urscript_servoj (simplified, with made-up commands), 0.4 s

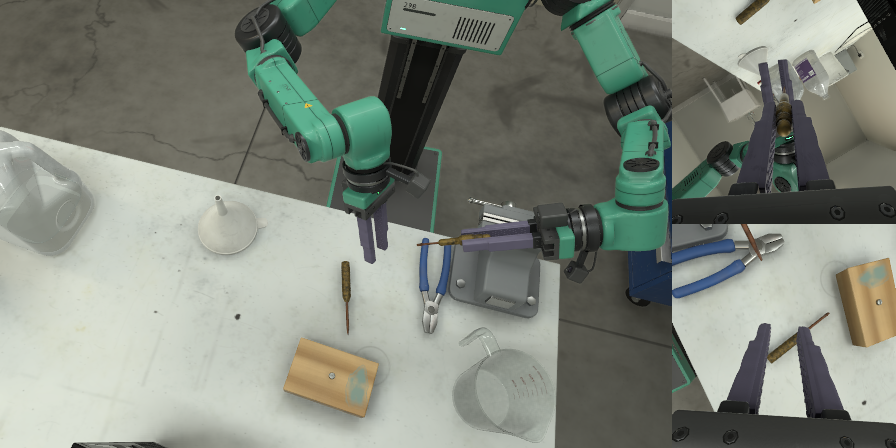R joints 73 31 -56 75 -112 81 -28, 583 -59 130, 38 27 -89, 85 -47 22, 26. L joints 56 43 -37 87 116 -69 -80, 567 75 199, 17 -92 -35, 90 0 44, 14. Torso joints 761. Camera 886 -117 836, -43 -2 -90, -19 98 7
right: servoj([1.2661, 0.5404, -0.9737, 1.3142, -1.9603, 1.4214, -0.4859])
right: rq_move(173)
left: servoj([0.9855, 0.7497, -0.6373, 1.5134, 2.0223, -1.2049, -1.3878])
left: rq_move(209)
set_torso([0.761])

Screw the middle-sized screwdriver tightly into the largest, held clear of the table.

right: servoj([1.2486, 0.4715, -1.0085, 1.1720, -2.0635, 1.4968, 0.0611])
left: servoj([1.0538, 0.7956, -0.7469, 1.4956, 2.1112, -1.1609, -0.5374])
left: rq_move(254)
